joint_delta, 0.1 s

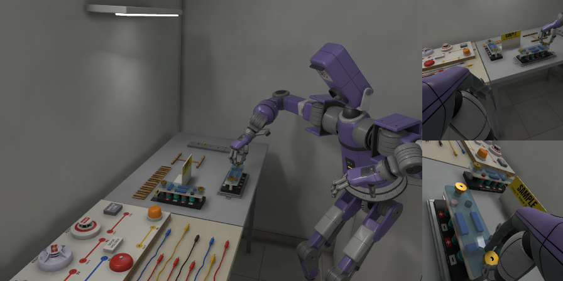R joints 118 96 -103 134 54 -52 48, 411 -332 907, 1 1 -100, 100 4 1, 18, tips 15 31 123, 23 63 125, 6 64 126, -10 43 56. L joints 108 96 -66 115 130 -73 -14, 361 297 1062, -27 -32 -91, -76 65 0, 96, tips 15 12 123, 21 -106 124, 4 -106 125, -13 -107 122. Torso joints 398. Base. Camera 1234 985 1582, -42 -84 -35, -90 43 5

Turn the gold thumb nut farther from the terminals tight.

R496433488547366302845485t500508498i500496499m500493497r500500500 L498500497501499503498500 T502 B500500500
